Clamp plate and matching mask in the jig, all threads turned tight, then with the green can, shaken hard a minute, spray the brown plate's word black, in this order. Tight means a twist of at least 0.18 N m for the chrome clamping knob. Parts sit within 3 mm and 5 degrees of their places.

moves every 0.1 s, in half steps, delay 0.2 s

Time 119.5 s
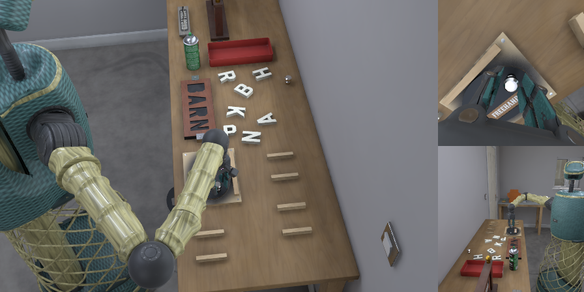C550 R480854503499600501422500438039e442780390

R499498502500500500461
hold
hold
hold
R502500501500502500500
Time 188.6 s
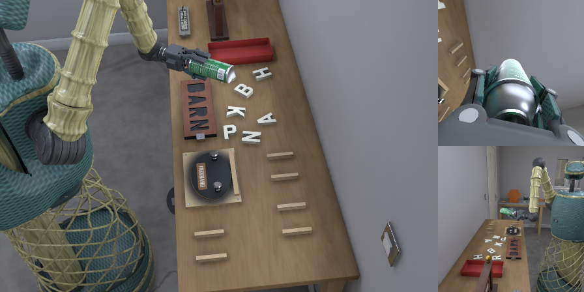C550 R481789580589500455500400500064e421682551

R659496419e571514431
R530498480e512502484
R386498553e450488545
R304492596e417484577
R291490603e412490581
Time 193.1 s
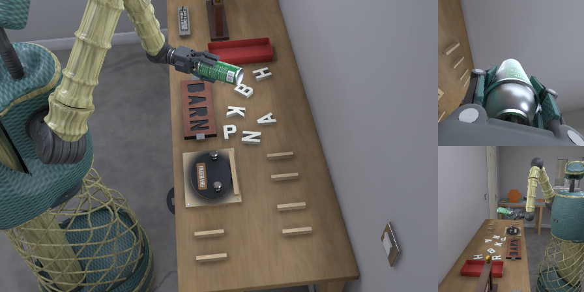C550 R469789586589500455500400500064e410682559

hold
hold
hold
hold
R495498504
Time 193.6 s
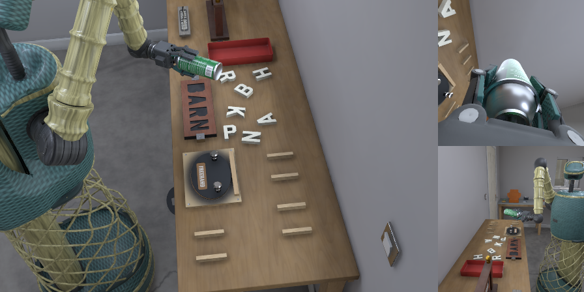C550 R460789590589501455500400500064e408682562

R496498502
hold
hold
R499498502
hold
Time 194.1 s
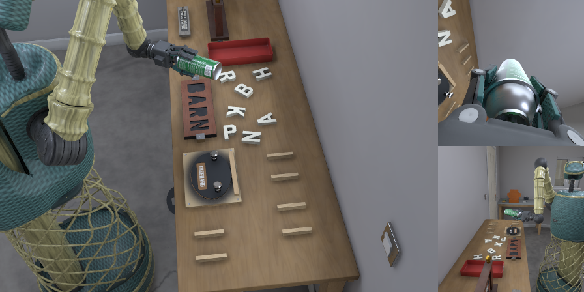C550 R459789591589500455500400500064e407682562

R529498485
R603498448e552498459
R669500416e584500431
R697504400e592504420
R694502400e587508421
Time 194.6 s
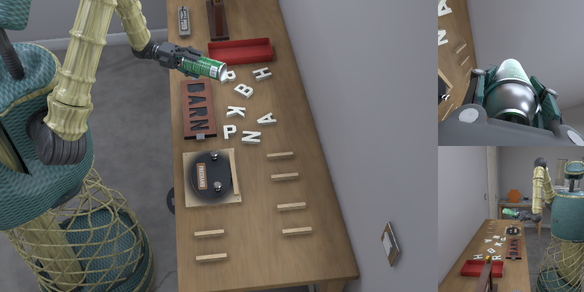C550 R473788584589500455500400500064e417682554

R688498405e584512421
R627498434e557512446
R484500505e494498505
R354496571e437486558
R296488603e413486579
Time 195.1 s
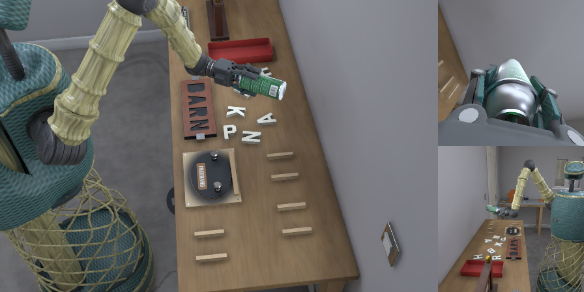C550 R516790562589501454500400500064e432684540

R293492608e409494581
R304498599e409500581
R372502558e437504558
R518500486e507502498
R642500431e567500443
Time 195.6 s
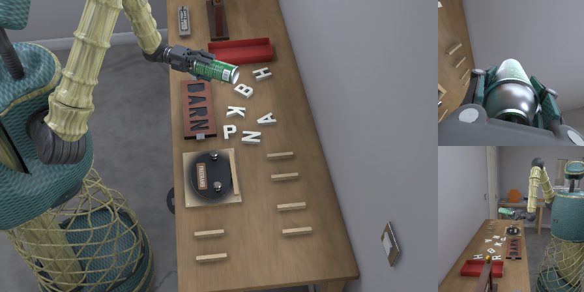C550 R466789588589501455500400500064e411682560

R697504400e588504422
R698504398e587508421
R688498405e584514421
R625496437e557510446
R482498504e494496505
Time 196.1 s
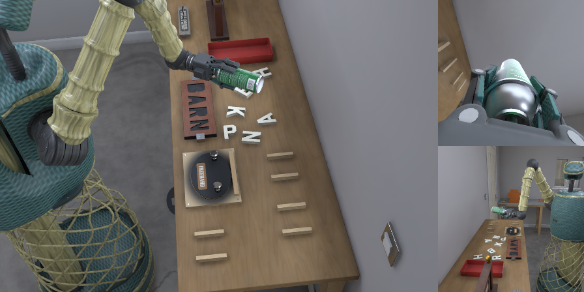C550 R506789568589500455500400500064e431684541

R355496570e437486558
R298490601e413488579
R295492604e410494580
R306498597e409500581
R371502559e436504559
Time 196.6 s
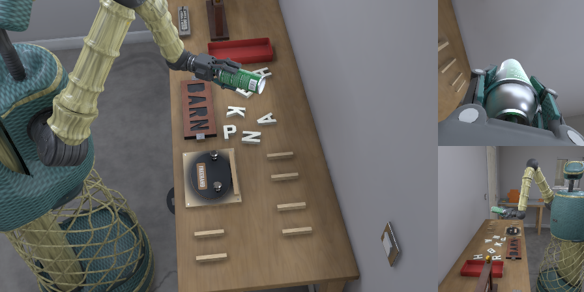C550 R485788578589500455500400500064e418682553

R516500489e507502498
R642500431e567500443
R700504399e588504422
R698504398e587508421
R688498405e584514421
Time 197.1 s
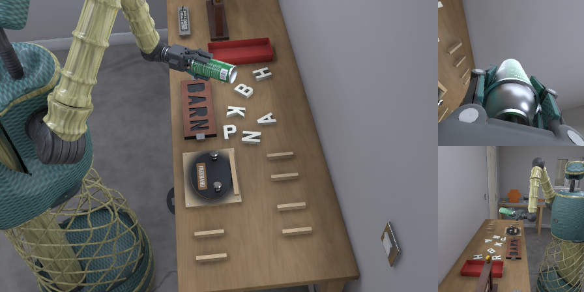C550 R484789579589500455500400500064e422682550

R623496436e557510446
R481498505e494496505
R355496570e437486558
R298490601e413488579
R295494604e410494580
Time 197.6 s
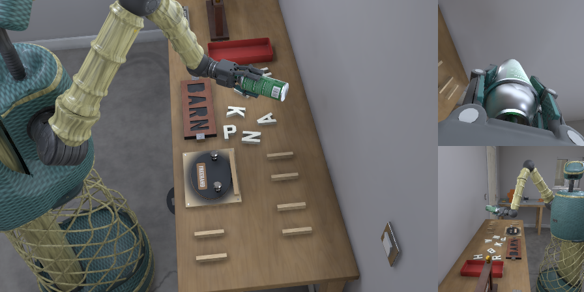C550 R508790566589501455501400499064e428683544

R306498597e409500581
R373502559e437504558
R516500489e507502498
R642500431e566500445
R697504400e588502422
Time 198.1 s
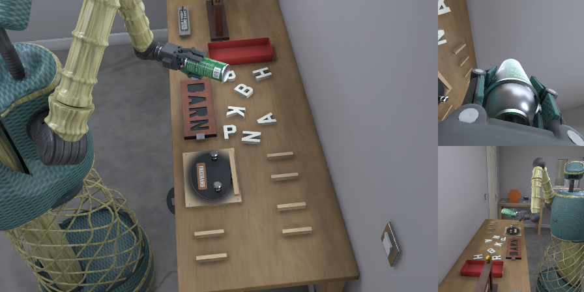C550 R465789588589500455500400500064e413682558

R698504398e587508421
R688498405e584514421
R626496436e556510444
R481498505e492496504
R355496570e439486556
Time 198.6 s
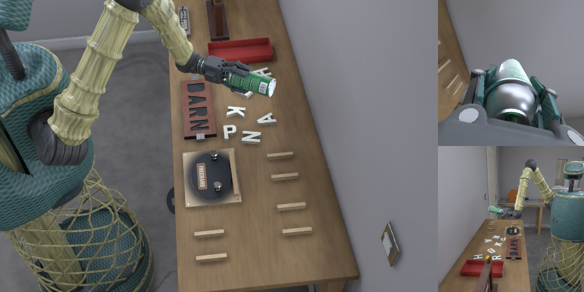C550 R514789563589500454500400500064e434685539

R298490601e415486581
R295494604e411494583
R306498597e409500581
R371502559e436504557
R516500489e507502498
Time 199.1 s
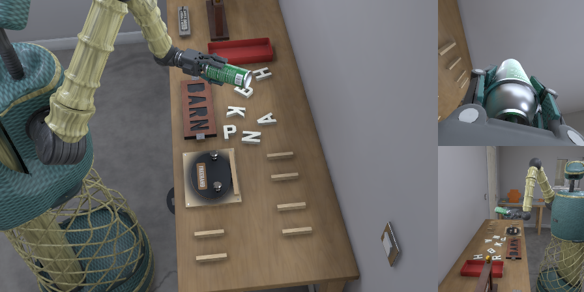C550 R475789584589500455500400500064e413682557

R642500431e566500445
R697504400e588502422
R698504398e588508419
R688496405e584514421
R626496436e556510444
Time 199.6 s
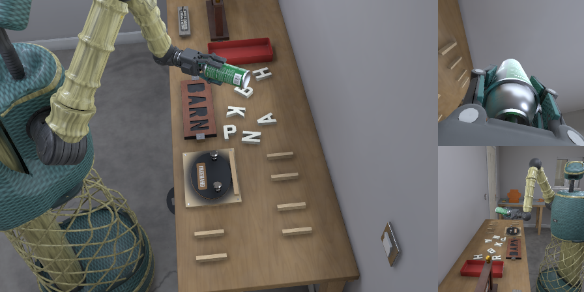C550 R496790573589501454500400500064e427683545

R481500505e492498504
R355498570e437486558
R298490601e415486581
R295492604e412492581
R306498597e409500581
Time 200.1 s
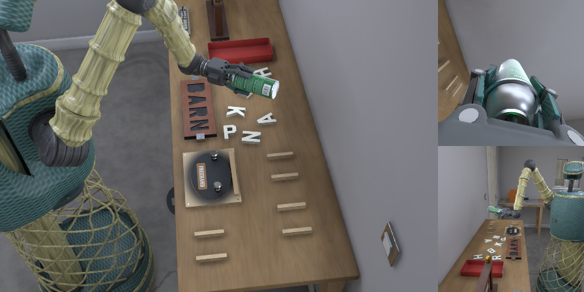C550 R497789572589501455501400499064e423682549

R341502574e422504568
R411500540
R471498515
hold
hold
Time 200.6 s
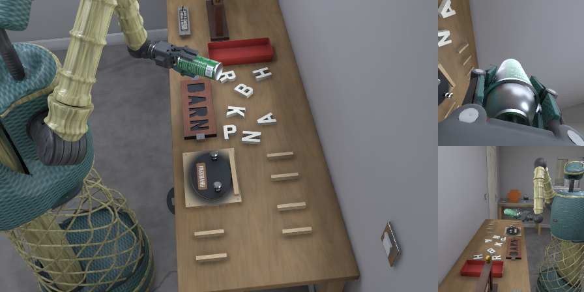C550 R458789591589500455500400500064e408682562

hold
R577496463e540498468
R661498423e577496436
R702504396e592500420
R699504396e588506419
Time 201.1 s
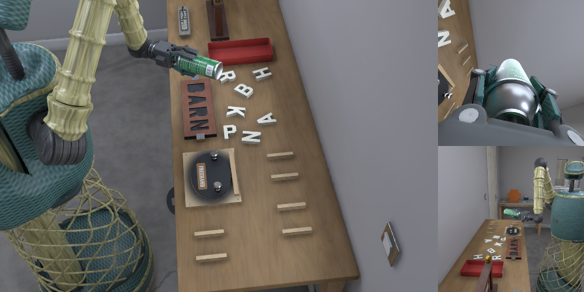C550 R469788587589500455500400500064e416682555

R688498405e585512419
R658496420e571514431
R529500482e513502487
R386500553e450488545
R304490596e416486576
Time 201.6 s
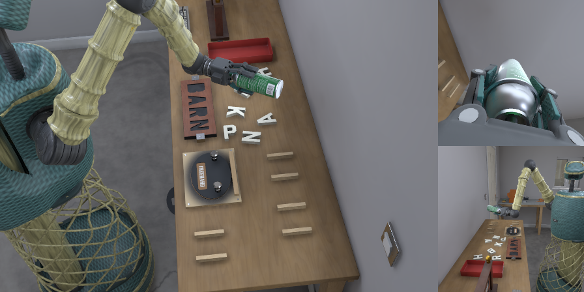C550 R517789562589500454500400500064e433684539

R290490608e412490581
R301496604e412498581
R339502577e422504571
R475502506e485504516
R613498443e553500455
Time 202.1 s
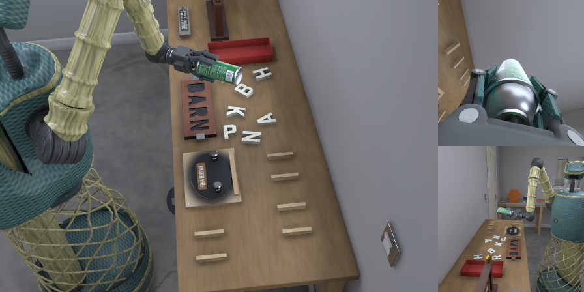C550 R468789587589500455500400500064e411682559

R688502408e586502425
R700506399e588508422
R692500403e584512421
R659496416e571514431
R528498481e512502484
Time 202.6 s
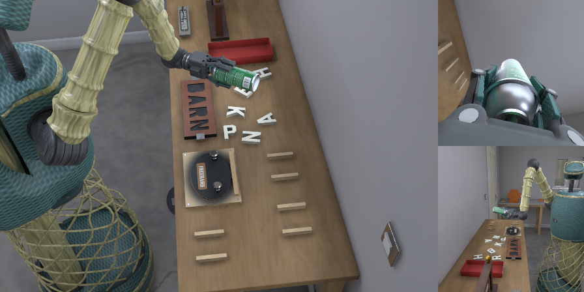C550 R502789570589500454500400500064e430684542

R387498554e450488545
R306492597e418486576
R291490606e413490582
R300496601e411498583
R339502577e420504570
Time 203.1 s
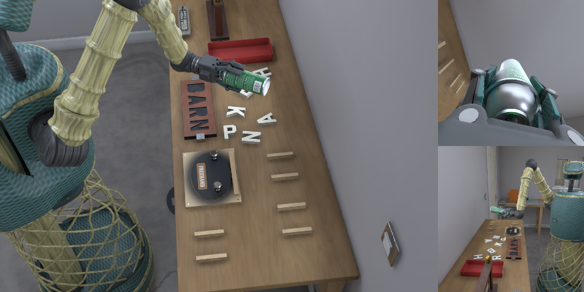C550 R489789576589500455500400500064e420682551

R473502509e485504516
R613498443e554500456
R689502406e586500425
R701506398e587508421
R692500403e584512421
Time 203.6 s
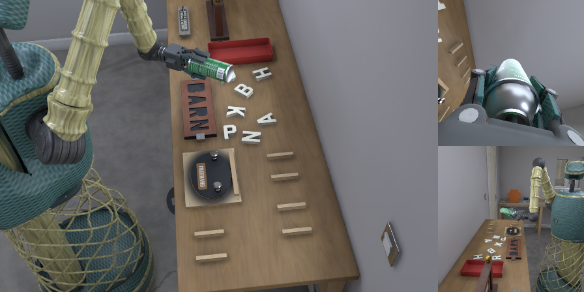C550 R480788581589500455500400500064e421682551

R658496417e571514431
R526498482e514502485
R386498553e450488545
R306492597e417486577
R291492606e412492581
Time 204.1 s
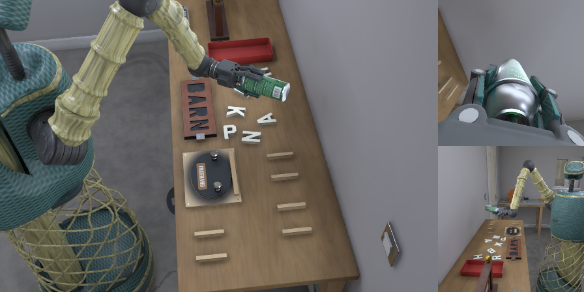C550 R511790565589501455501400499064e429683543

R302496602e412498581
R340500576e420502570
R473502509e485502516
R611500445e554502456
R689502406e586502425
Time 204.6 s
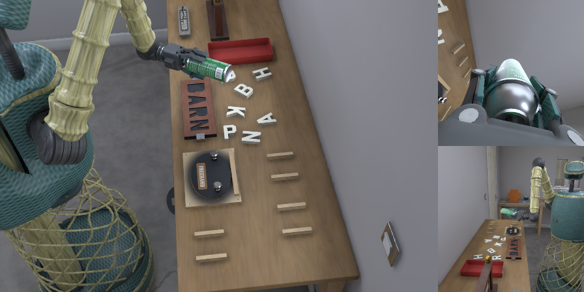C550 R464789589590500455500400500064e412682559

R701504398e587506421
R693500401e584512421
R658496417e571514431
R528498484e514502485
R387498554e450488545
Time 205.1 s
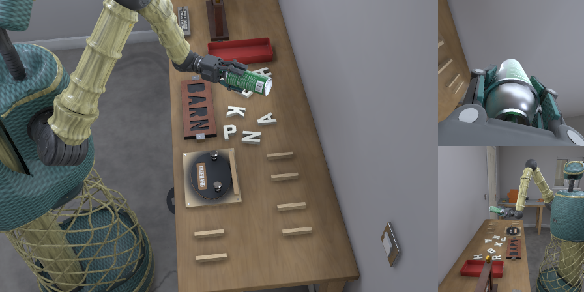C550 R512789565589500454500400500064e434685539

R304492596e417486577
R290492605e412492581
R302498602e411498583
R339502577e422504571
R473500509e485502516
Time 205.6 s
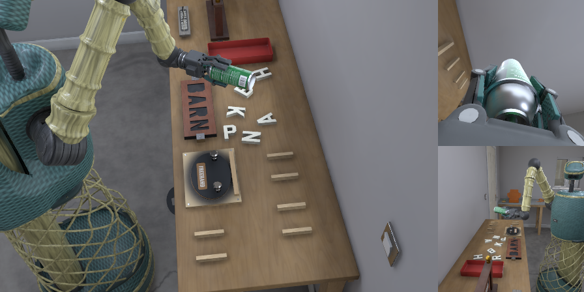C550 R477788582589500455500400500064e415682556

R611498445e553500455
R689502406e586502425
R701506398e588508422
R692500403e584512421
R658496417e571514431
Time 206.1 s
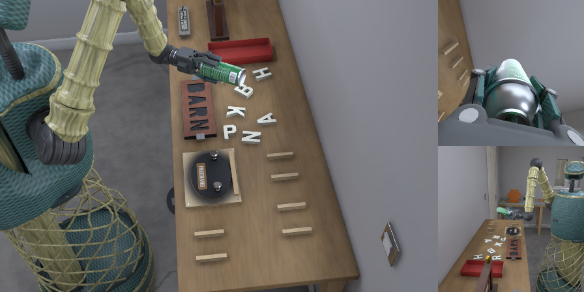C550 R492789575589500454500400500064e426683547

R528498481e512502484
R386498553e450488545
R306492597e418486576
R292490605e413490582
R302498602e411498583
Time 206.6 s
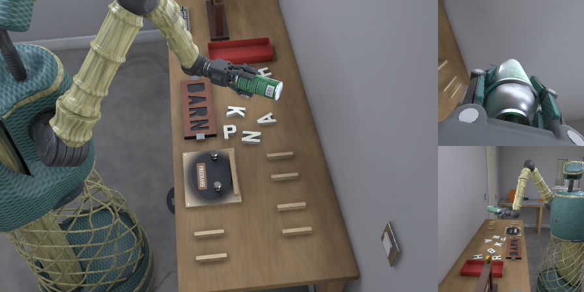C550 R501789570589501455501400499064e425682547

R325502585e414504578
R392502548e445506548
R458498518
R495498504
hold
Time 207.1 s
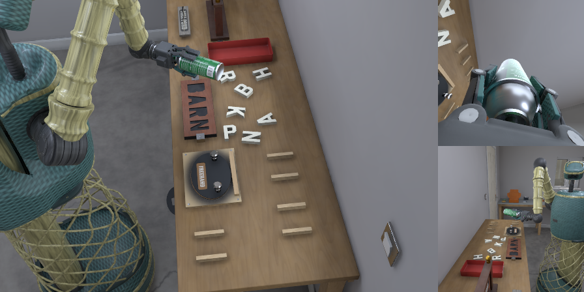C550 R459789591589500455500400500064e408683562

hold
hold
R578498462e539498469
R664500419e579498434
R702504396e592502420
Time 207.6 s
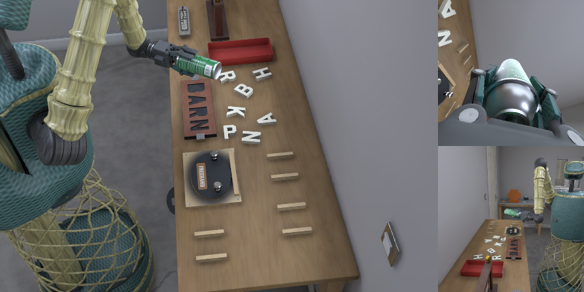C550 R460789591589500455500400500064e411682559

R698504398e588508419
R686498407e584512421
R658496420e570514433
R530500480e514502485
R386500553e451488543
